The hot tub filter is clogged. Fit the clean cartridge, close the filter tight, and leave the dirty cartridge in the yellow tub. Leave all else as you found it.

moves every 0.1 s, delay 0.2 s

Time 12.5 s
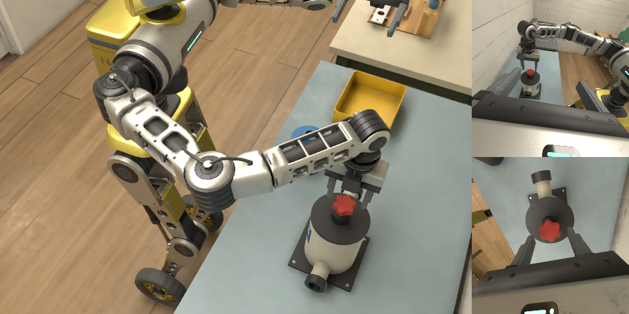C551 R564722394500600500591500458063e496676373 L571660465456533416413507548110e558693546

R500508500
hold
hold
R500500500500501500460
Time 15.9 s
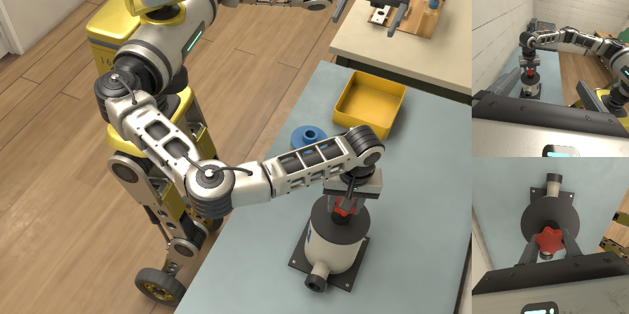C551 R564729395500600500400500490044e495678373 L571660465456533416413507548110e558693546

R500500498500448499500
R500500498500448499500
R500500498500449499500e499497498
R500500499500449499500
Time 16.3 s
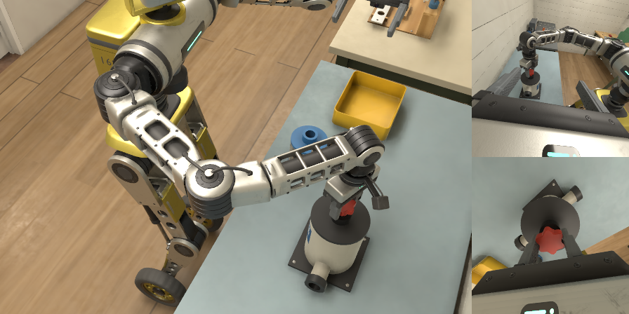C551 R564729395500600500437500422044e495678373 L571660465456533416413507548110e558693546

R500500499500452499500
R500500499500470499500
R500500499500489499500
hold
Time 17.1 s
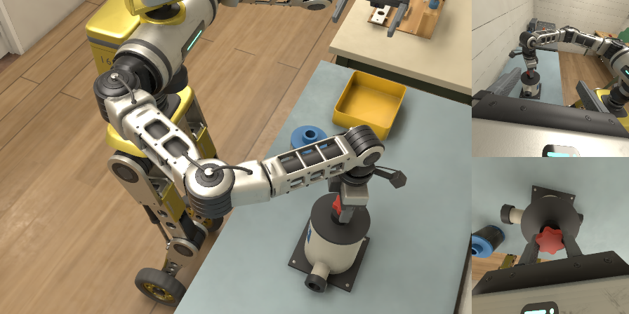C551 R564729394500600500498500400046e495677373 L571660465456533416413507548110e558693547

hold
R500500501500503500500
R500500500500522500500
R500500500500542500500
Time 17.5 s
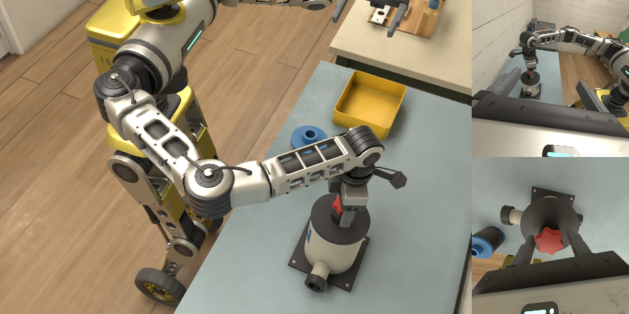C551 R564729394500600500496500400063e495677373 L571660465456533416413507548110e558693546

R500500500500551500500
R500500501501553500500
R500500500501553500500
R500500500500553500500
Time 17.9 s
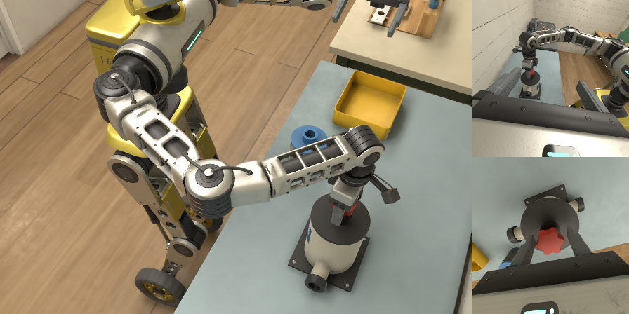C551 R564729394500600500431500427063e495678373 L571660465456533416413507548110e558693546

R500500500500553500500
R500500501500552500500
R500500500500552500500e500497499
R500500500500553499500
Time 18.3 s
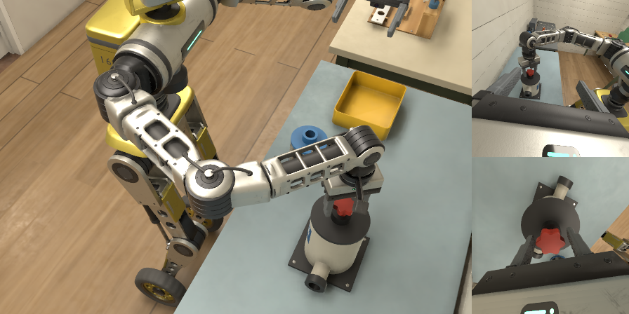C551 R564729394500600500400500499063e495678373 L571660465456533416413507548110e558693546

R500499500500553499500
R500500500500553500500
R500500500501553500500
R500500500501553500500
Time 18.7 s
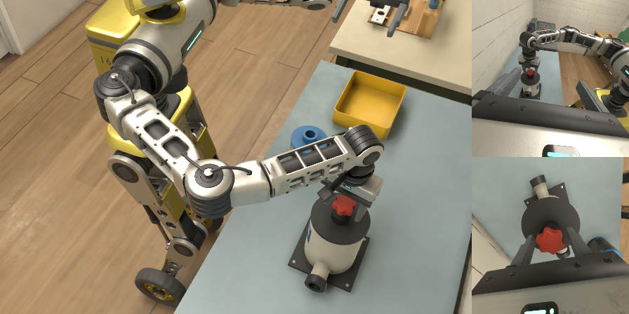C551 R564729394500600500430500572063e495678373 L571660465456533416413507548110e558693546

R500500500500553500500
R500500500500552500500
R500500500500552500500
R500500500500553500500
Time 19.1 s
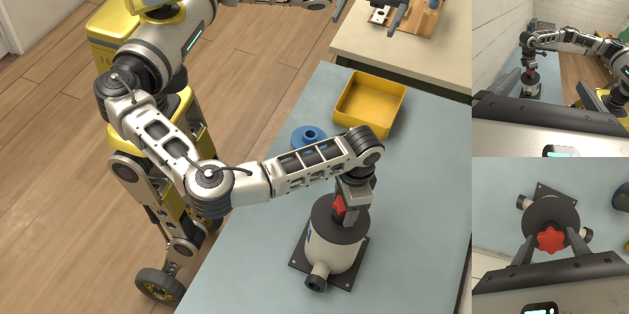C551 R564729394500600500503500600063e495678373 L571660465456533416413507548110e558693547

R500500500500553500500
R500500500500553500500e499498499
R500500500500553500500
R500500500500552500500
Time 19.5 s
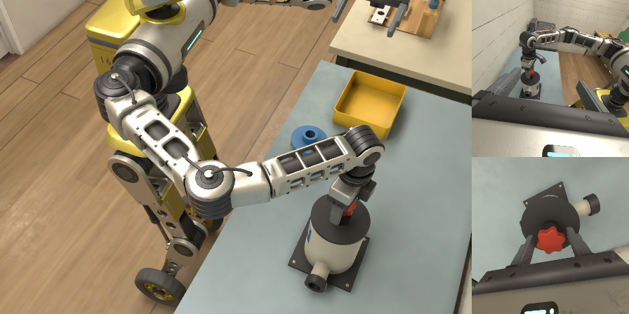C551 R564729394500600500574500567063e495678373 L571660465456533416413507548110e558693546

R500500500500552500500
R500500500500553500500
R500500501500553500500
R500500501500549499500
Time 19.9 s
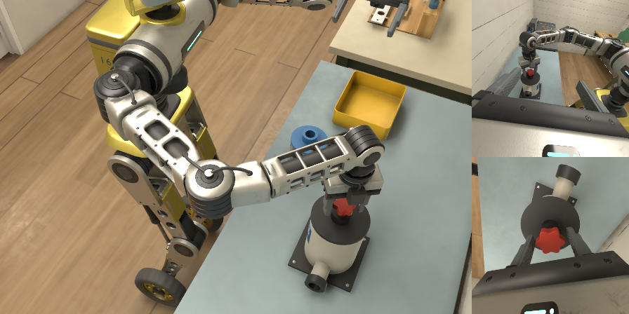C551 R564729394500600500600500493063e495678373 L571660465456533416413507548110e558693546

R500500500500530499500
R500500499501511500500
hold
hold
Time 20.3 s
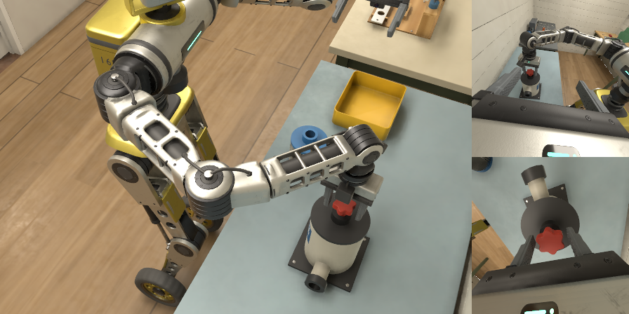C551 R564729394500600500585500448063e495679373 L571660465456533416413507548110e558693546

R500500500500499500460
R500500500500499500460
R500500500500500500460
R500500500499500500490
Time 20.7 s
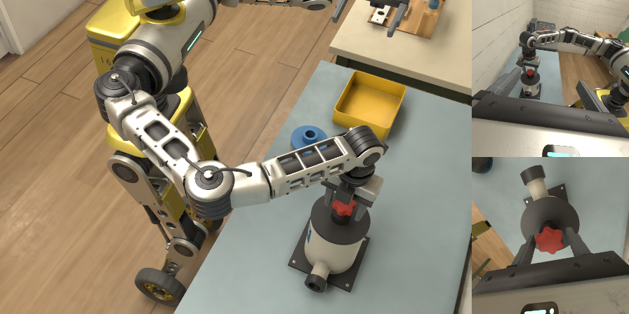C551 R564729394500600500586500448044e495679373 L571660465456533416413507548110e558693546

R500500500499496500490
R500500500499478500490
R500500500499458500500
R500500500499449500500
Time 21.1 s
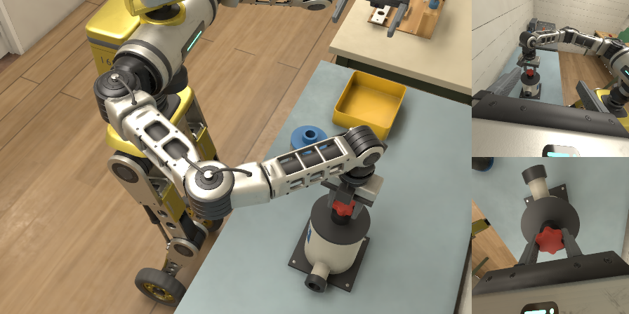C551 R564729394500600500592500461044e495679373 L571660465456533416413507548110e558693546

R500500500499447500500
R500500500499447500500
R500500500499447500500
R500500500499447500500
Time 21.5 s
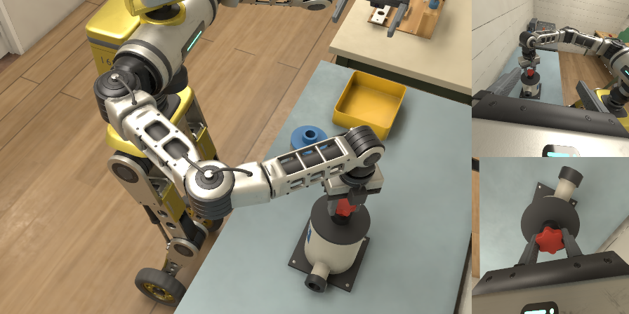C551 R564729394500600501593500538044e495678373 L571660465456533416413507548110e558693546

R499500500499447500500
R499500500499447499500
R499500500499447499500
R499500500499447499500
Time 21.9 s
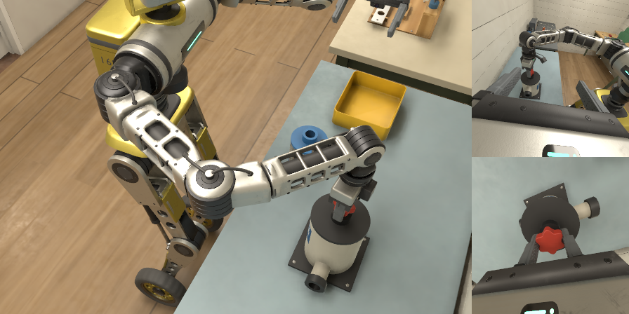C551 R564728394499600500537500593044e495678373 L571660465456533416413507548110e558693546

R499500500499447499500
R499500500500447499500
R499500500500447499500e499497498
R499500499500447499500
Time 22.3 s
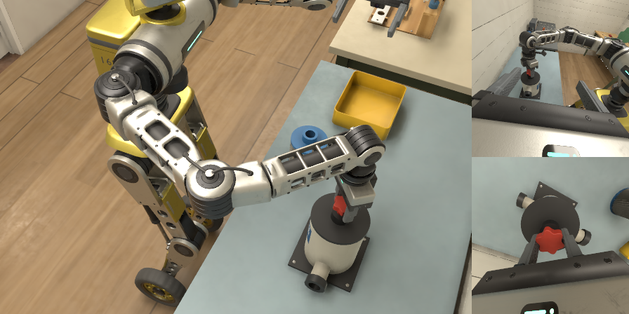C551 R564728395499600500458500591044e496678373 L571660465456533416413507548110e558693546

R499500499500447499500
R499500499500447499500
R499500499500447500500
R499500499500448500500
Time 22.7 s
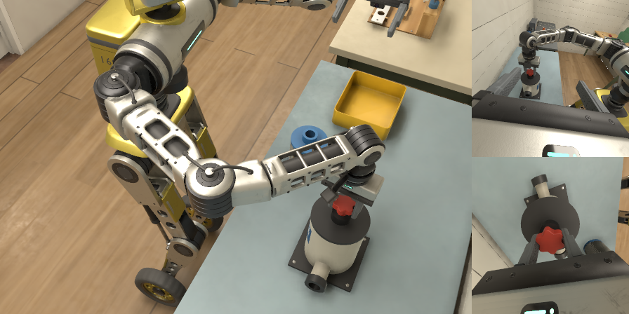C551 R564728395500600500405500532044e495677373 L571660465456533416413507548110e558693546

R499500499500448500500
R500500499500447500500
R500500499500447500500
R500500499500447500500
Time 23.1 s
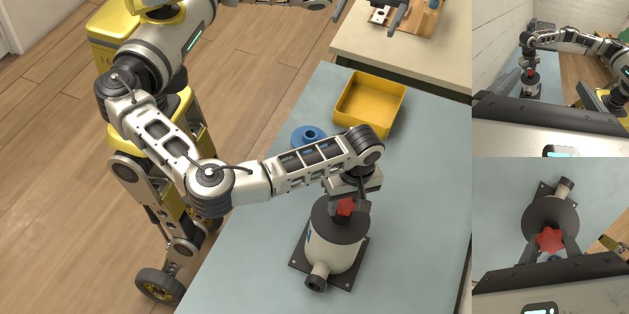C551 R564728395500600500411500454044e495677373 L571660465456533416413507548110e558693546

R500500499500447500500
R500500499500447500500
R500500499500451500500
R500500500500470500500
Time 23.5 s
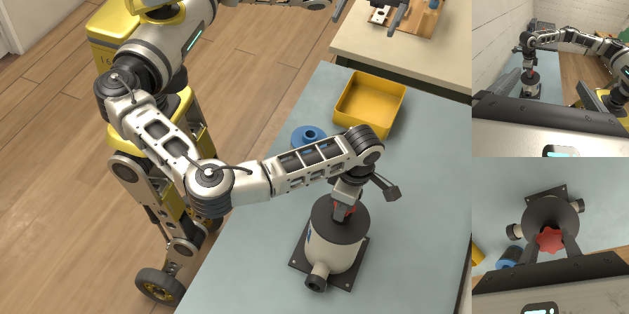C551 R564728395500600500471500404044e495678373 L571660465456533416413507548110e558693546

R500500500500490500500
R500500500500498500500
hold
hold
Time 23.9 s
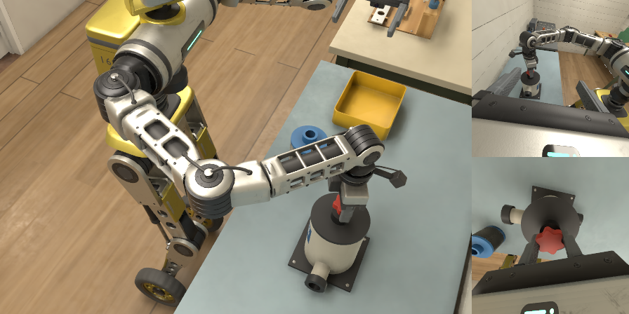C551 R564728395500600500498500400044e495678373 L571660465456533416413507548110e558693546

R500500500500500500519
hold
hold
hold
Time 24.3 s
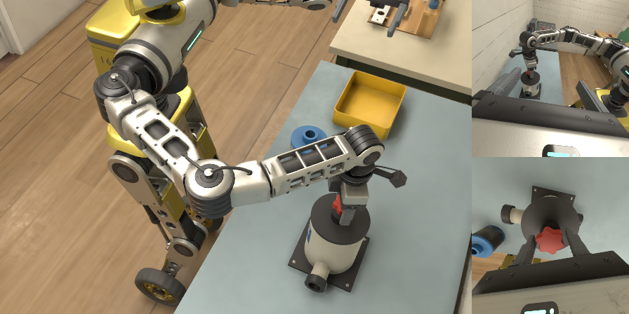C551 R564728394500600500498500400063e495678373 L571660465456533416413507548110e558693546

R500500500500504500500
R500500500500523500500
R500500500500542500500
R500500500500551500500
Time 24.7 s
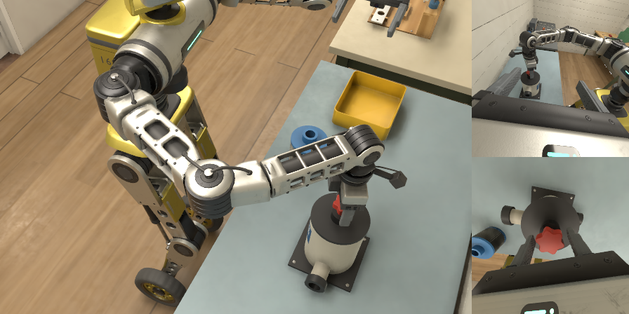C551 R564728394500600500483500401063e495678373 L571660465456533416413507548110e558693546

R500500500500553500500
R500500500500553500500e500497499
R500500500500552499500
R500500500500552499500
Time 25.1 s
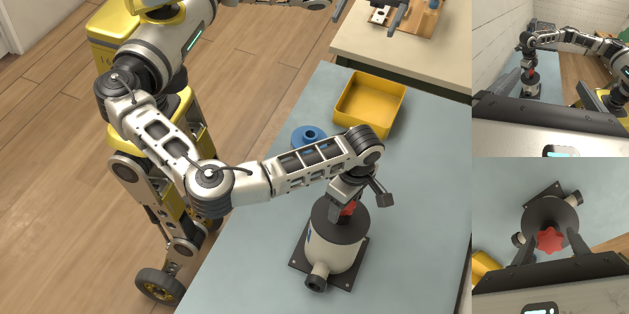C551 R564728394500600500418499443063e495677373 L571660465456533416413507548110e558692546

R500501500501553500500
R500500500501553500500
R500500500500553500500
R500500500500553500500
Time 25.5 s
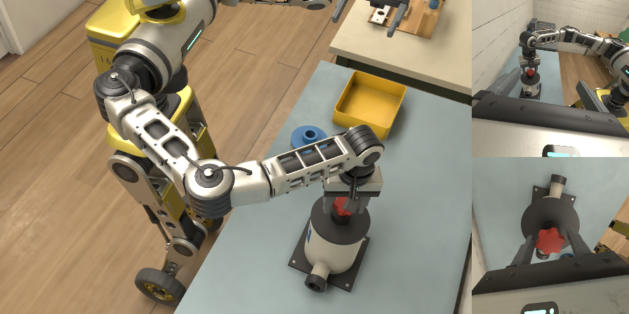C551 R564728394500600500402500519063e495678373 L571660465456533416413507548110e558692547

R500500500500553500500
R500500500500552500500
R500500500500552500500
R500500500500553500500
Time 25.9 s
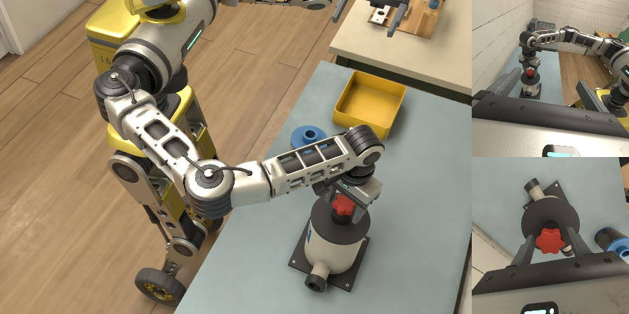C551 R564728394500600500446500584063e495678373 L571660465456533416413507548110e558692547

R500500500500553500500e500497499
R500500500500553500500
R500500500500553499500
R500500500500553499500
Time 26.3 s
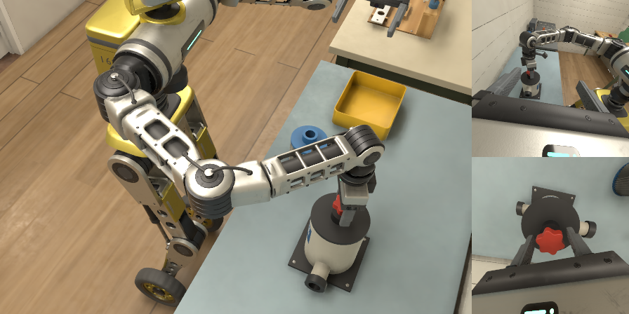C551 R564728394500600500523500597063e495677373 L571660465456533416413507548110e558693547

R500500500500552500500
R500500500500552500500
R500500500500553500500
R500500500501553500500
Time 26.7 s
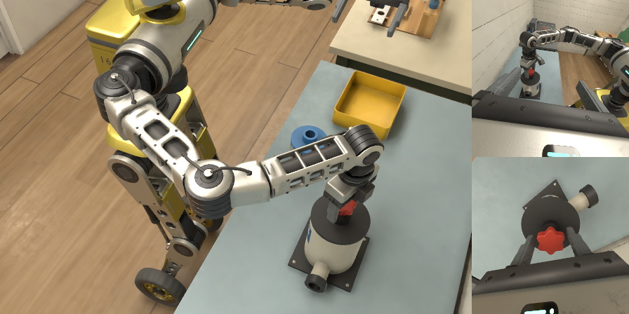C551 R564728394500600500586500551063e495678373 L571660465456533416413507548110e558692547

R500500500501553500500
R500500500500553500500
R500500500500549500500
R500500501500530500500
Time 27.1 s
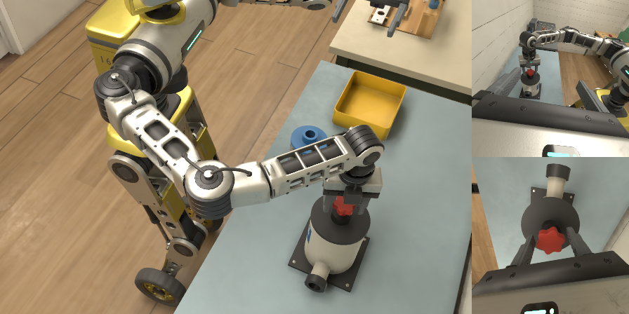C551 R564728394500600500596500473063e495678373 L571660465456533416413507548110e558693547

R500500500500510500500
hold
R500500500500500500500
hold
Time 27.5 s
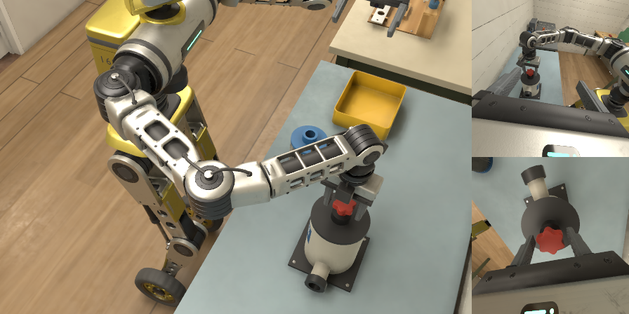C551 R564728395500600500586500448063e495679373 L571660465456533416413507548110e558693547

R500500500500500500460
R500500500500500500460
R500500500500500500460
R500500500500500500490
R500500500500496500490
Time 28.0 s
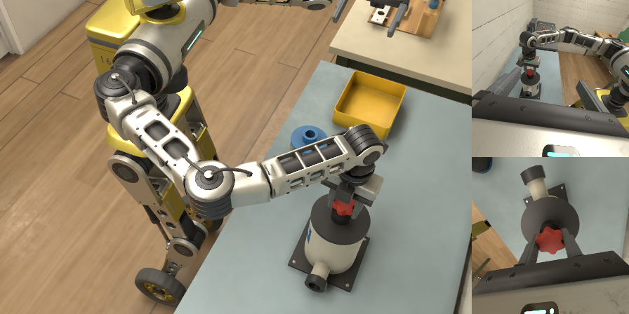C551 R564728394500600500585500448044e495679373 L571660465456533416413507548110e558693547

R500500500500478500490
R499500500500458500500
R499500500500449500500
R499500500500447501500
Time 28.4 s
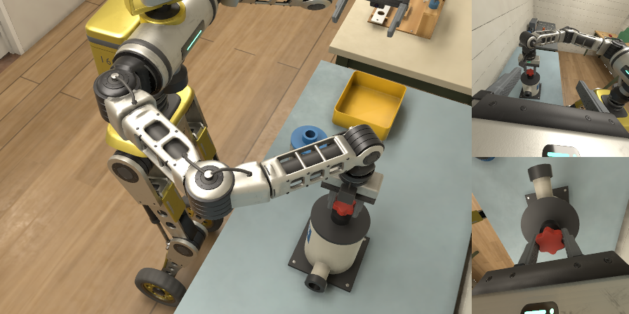C551 R564728394500600500598500479044e495678373 L571660465456533416413507548110e558693547

R499500500500447501500
R499500500499447500500e500496500 Le500500501
R499500500499447500500
R499500500499447500500
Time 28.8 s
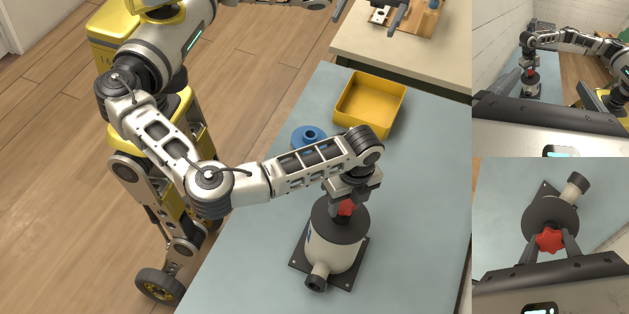C551 R564728395500600500583499556044e495678373 L571660465456533416413507548110e558692547

R499500500499447500500
R499500500499447500500
R499500500499447500500
R499500500499447500500
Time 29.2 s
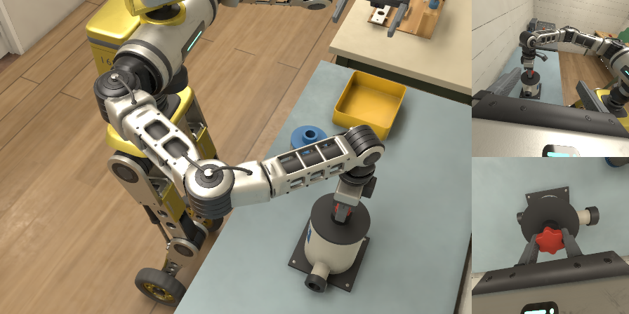C551 R564728395500600501517499599044e495678373 L571660465456533416413507548110e558692547

R499500500499447500500
R499500500499447500500
R499500500499447500500
R499500500499447499500
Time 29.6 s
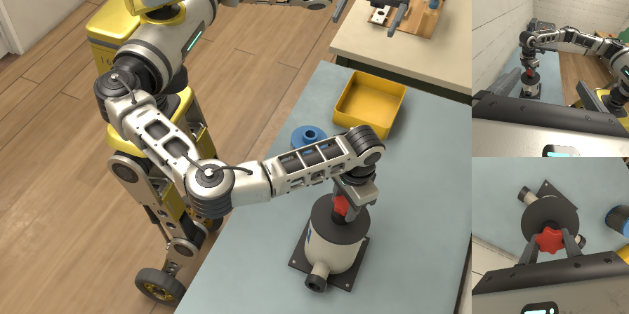C551 R564728395500600501441499581044e495678373 L571660465456533416413507548110e558692547

R499500500499447499500
R499500500499448499500
R500500500499448499500
R500500500499447499500
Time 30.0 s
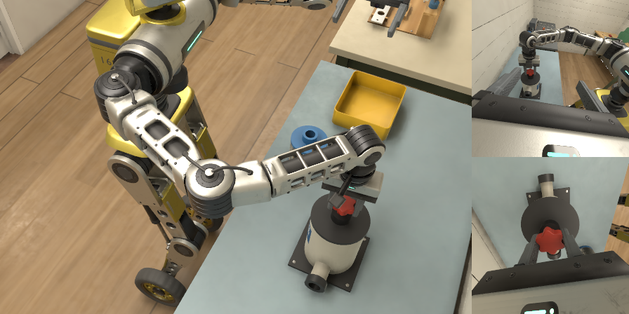C551 R564728395499600500401499514044e495678373 L571660465456533416413507548110e558692547

R500500500500447499500
R500500500500447499500
R500500500500447499500
R500500500500447499500
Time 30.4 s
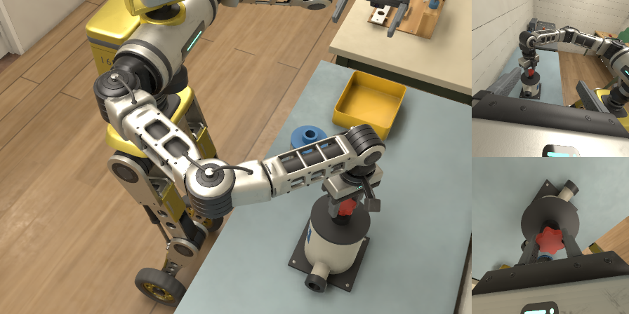C551 R564728395499600500422499438044e496678373 L571660465456533416413507548110e558692547

R500500500500447499500
R500500500500451500500
R500500500500469500500
hold
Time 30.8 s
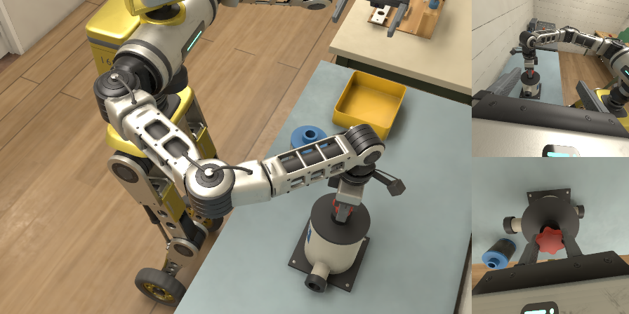C551 R564728394500600500488500401044e495678373 L571660465456533416413507548110e558692547

hold
hold
R500500500500500500519
hold
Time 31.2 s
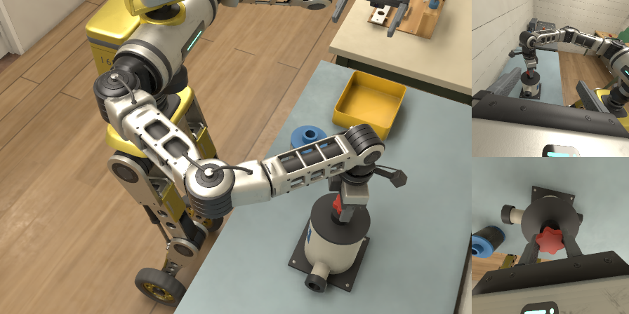C551 R564728394500600500498500400044e495678373 L571660465456533416413507548110e558692547

hold
hold
R500500500500512500500
R500500500500533500500
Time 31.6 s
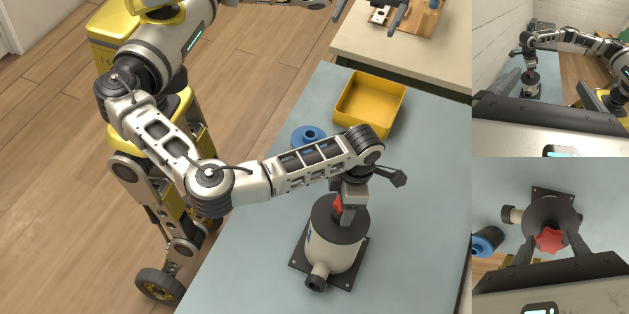C551 R564728394500600500498500400063e495678373 L571660465456533416413507548110e558692547

R500500500500548499500e500498499
R500500500500553499500
R499500500501553500500
R499501500501553500500
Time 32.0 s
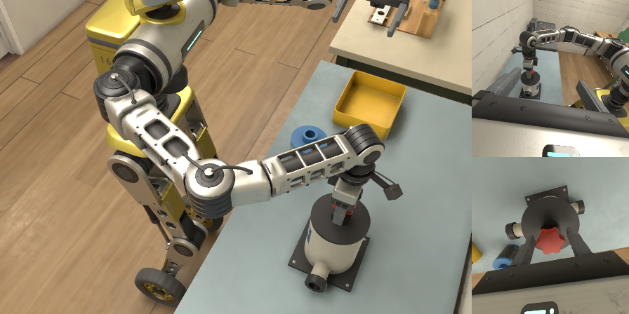C551 R564728395500600499439500421063e495677373 L571660465456533416413507548110e558692547

R500500499500553500500
R500500500500552500500
R500500500500552500500
R500500500500553500500
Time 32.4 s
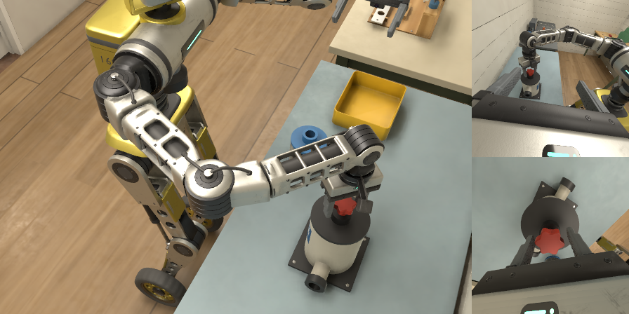C551 R564728394500600500401500489063e495678373 L571660465456533416413507548110e558692547

R500500500500553500500e500497499
R500500500500553500500
R500499500500553499500
R500500500500553499500
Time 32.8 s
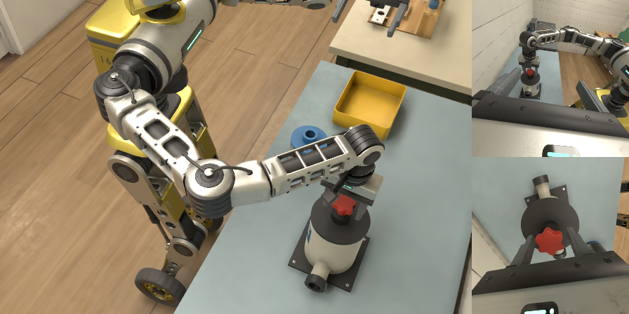C551 R564728394500600500423500564063e495677373 L571660465456533416413507548110e558692547

R500500500500553500500
R500500500500552500500
R500500500500552500500
R500500500501553500500
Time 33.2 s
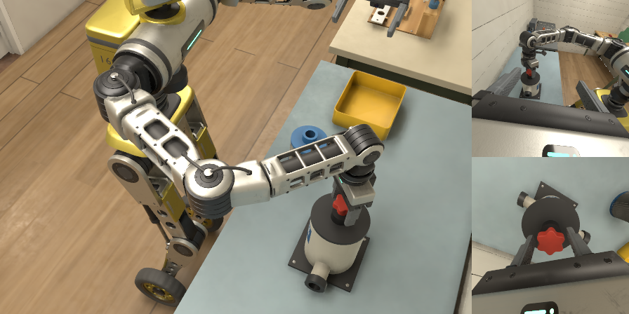C551 R564728394500600500493500600063e495678373 L571660465456533416413507548110e558692547

R500500500500553500500
R500500500500553500500
R500500501500553500500
R500500500500553500500e500498499
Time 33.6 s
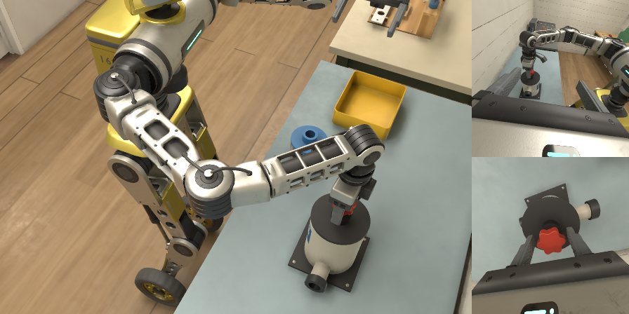C551 R564728394500600500567500574063e495678373 L571660465456533416413507548110e558692547

R500501500500552500500
R500500500500552500500
R500499500500553500500
R500500500500553500500
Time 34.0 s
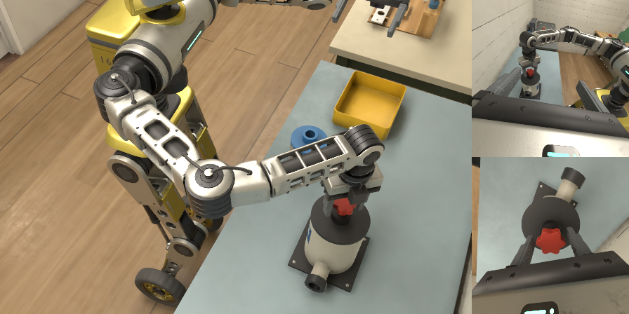C551 R564728395500600500600500503063e495678373 L571660465456533416413507548110e558692547

R500500500500541500500
R500500500500519500500
hold
R500500500500500500500
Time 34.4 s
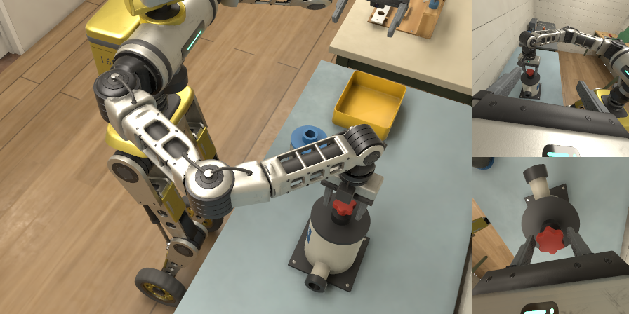C551 R564728394500600500586500448063e495678373 L571660465456533416413507548110e558692547

hold
R500500500500500500460
R500500500500500500460
R500500500500500500460
R500500501500500500490
